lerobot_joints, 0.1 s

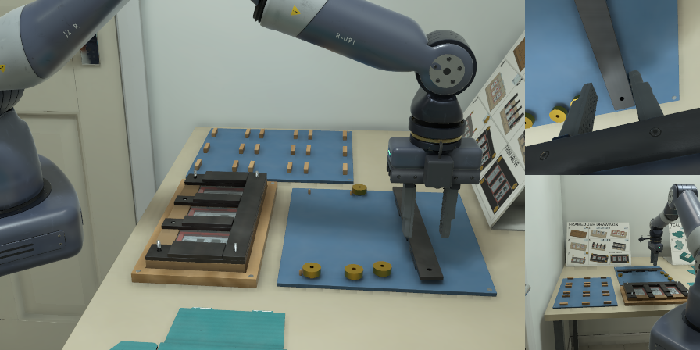R joints 38 64 46 0 70 -95, 547 -380 54, -1 1 -100, 84 -54 -1, 38. Torso joints 492. Base. Camera -37 -962 480, 46 80 -40, 86 -50 -2
{"j1.pos": 38.0, "j2.pos": 64.5, "j3.pos": 46.2, "j4.pos": 0.2, "j5.pos": 69.9, "j6.pos": -95.0, "grip.pos": 35, "t1.pos": 492.1, "forward.pos": 0.0, "left.pos": 0.0, "turn_left.pos": 0.0}

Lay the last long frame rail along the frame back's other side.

{"j1.pos": 34.8, "j2.pos": 64.7, "j3.pos": 46.8, "j4.pos": 0.2, "j5.pos": 69.1, "j6.pos": -91.9, "grip.pos": 35, "t1.pos": 492.1, "forward.pos": -0.1, "left.pos": 0.0, "turn_left.pos": 0.0}
